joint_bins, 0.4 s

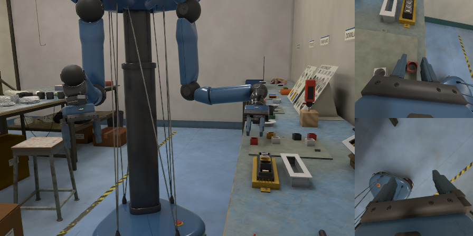R joints 10 0 115 8 -103 147, 463 -254 68, 21 9 -97, 42 -91 1, 94. L joints 51 -5 102 52 -88 100, 435 376 49, 67 -41 -61, -52 -85 0, 38. Torso joints 651. Base. Camera 1495 -169 330, -96 22 -19, 23 97 -2

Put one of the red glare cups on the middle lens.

128 128 128 128 128 128 255 128 128 117 128 135 119 104 128 128 128 128
